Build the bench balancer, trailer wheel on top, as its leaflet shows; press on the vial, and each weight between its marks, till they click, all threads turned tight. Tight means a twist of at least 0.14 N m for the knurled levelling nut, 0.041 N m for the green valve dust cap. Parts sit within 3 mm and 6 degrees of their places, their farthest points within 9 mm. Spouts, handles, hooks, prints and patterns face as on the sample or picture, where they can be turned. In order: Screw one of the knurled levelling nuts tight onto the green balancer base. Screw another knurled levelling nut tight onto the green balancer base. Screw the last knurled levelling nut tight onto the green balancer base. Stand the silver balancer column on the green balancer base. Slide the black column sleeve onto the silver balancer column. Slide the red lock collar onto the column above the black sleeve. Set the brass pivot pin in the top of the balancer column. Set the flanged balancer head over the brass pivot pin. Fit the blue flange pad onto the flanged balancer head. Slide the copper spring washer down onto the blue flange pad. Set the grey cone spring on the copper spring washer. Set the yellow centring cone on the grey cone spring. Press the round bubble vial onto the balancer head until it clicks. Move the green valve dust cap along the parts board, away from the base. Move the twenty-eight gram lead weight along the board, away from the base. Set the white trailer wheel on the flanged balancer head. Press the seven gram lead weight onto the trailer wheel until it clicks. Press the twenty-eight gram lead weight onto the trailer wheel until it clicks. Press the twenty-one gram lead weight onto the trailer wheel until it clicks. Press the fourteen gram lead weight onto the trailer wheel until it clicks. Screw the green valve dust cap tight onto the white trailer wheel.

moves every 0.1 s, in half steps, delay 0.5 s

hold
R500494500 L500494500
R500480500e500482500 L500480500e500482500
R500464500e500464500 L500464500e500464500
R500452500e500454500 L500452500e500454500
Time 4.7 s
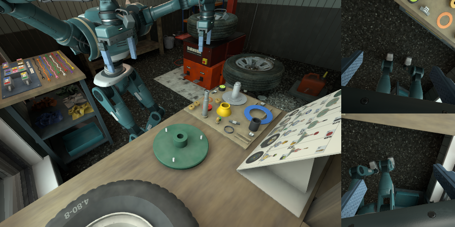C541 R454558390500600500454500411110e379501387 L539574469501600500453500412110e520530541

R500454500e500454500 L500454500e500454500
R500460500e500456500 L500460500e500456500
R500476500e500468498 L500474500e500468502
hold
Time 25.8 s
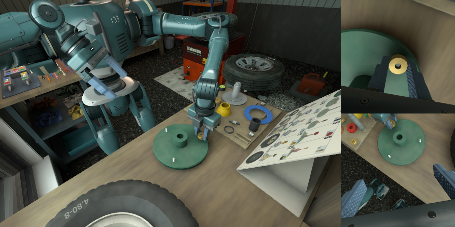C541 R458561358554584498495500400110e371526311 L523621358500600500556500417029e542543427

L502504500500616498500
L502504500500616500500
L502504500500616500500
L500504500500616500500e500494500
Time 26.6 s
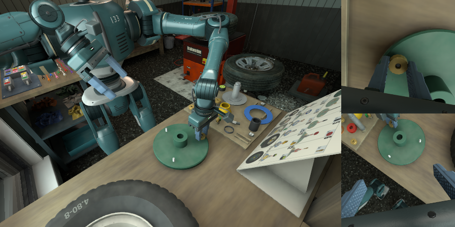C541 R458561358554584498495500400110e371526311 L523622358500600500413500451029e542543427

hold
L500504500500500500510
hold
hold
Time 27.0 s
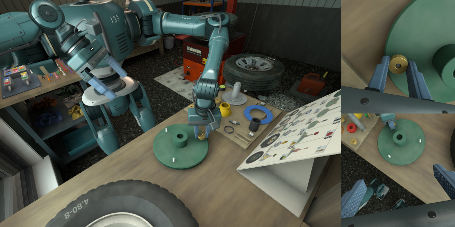C541 R458561358554584498495500400110e371526311 L523622358500600500400500508029e542542426

hold
L500500500500476500500
L500500500500434500500
L500500500500400500500
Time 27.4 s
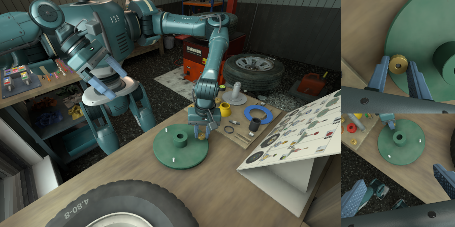C541 R458561358554584498495500400110e371526311 L523622358500600500400500510035e542542426

L500500500500388500500
L500500500500386500500e500496500
L500500500500386500500
L500498500500386500500
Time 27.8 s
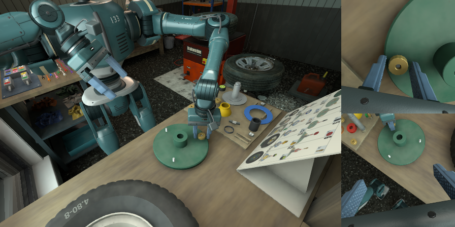C541 R458561358554584498495500400110e371526311 L523622358500600500400500504039e542542426

L500500500500386500500
L500500500500386500500
L500500500500386500500e500498500
L500500500500386500500
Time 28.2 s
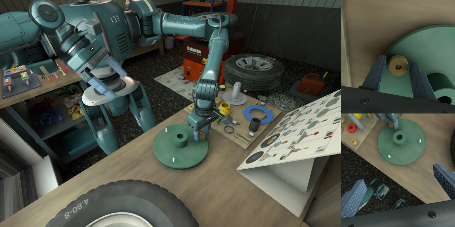C541 R458561358554584498495500400110e371526311 L524622358500600500431500427039e542542426

L500500500500386500500
L500500500500386500500
L500500500500388500500
L500500500500386500500e500498500
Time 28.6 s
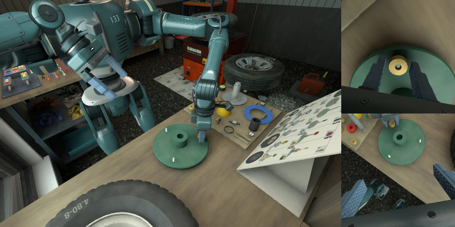C541 R458561358554584498495500400110e371526311 L523622358500600500506500400039e542543427

L500500500500386500500
L500500500500386500500
L500502500500386500500
L500500500500386500500e500498498
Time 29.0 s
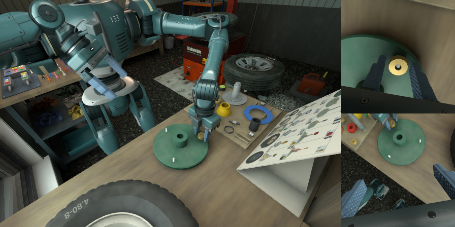C541 R458561358554584498495500400110e371526311 L523622358501600500577499436039e542544427

L500500500500386500500
L500500500500388500500
L500500500500386500500
L500500500500386500500
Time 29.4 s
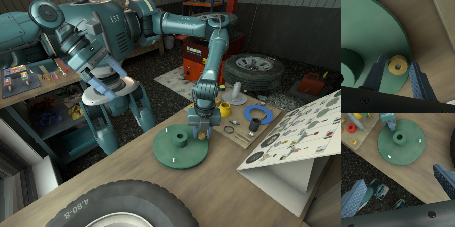C541 R458561358554584498495500400110e371526311 L523622358500600500599500512039e542544427

L500500500500388500500e500498500
L500500500500410500500
L500500500500452500500
hold
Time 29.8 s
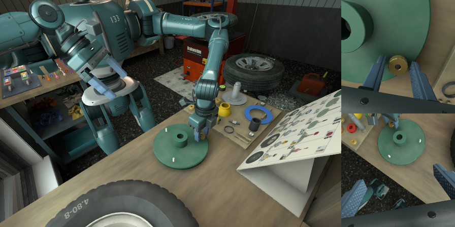C541 R458561358554584498495500400110e371526311 L523622358500600500560500580039e542544427

hold
hold
L500500500500500500486
hold
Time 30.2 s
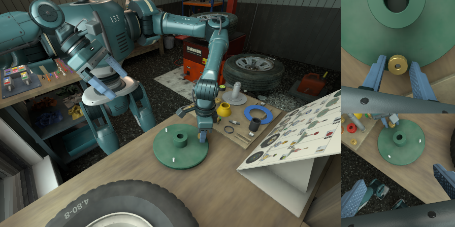C541 R458561358554584498495500400110e371526311 L524622358500600499494501600039e542544427

hold
hold
hold
hold
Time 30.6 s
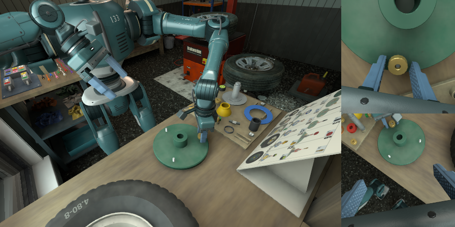C541 R458561358554584498495500400110e371526311 L523622358500600500492500600039e542544427

L500500500500526500500
L500500500500568500500
L500500500500600500500
L500500500500612500500
L500500500500616500500
L500500502500614500500e499492496
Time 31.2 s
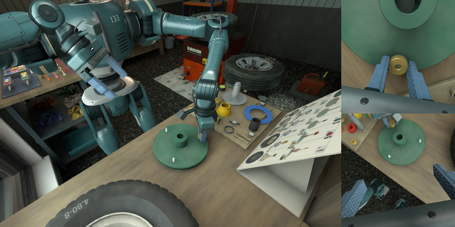C541 R458561358554584498495500400110e371526311 L523622358500600499493501600029e542544427

L500500502500614500500
L500500502500614500500
L500500502500614500500
L500500502500614500500
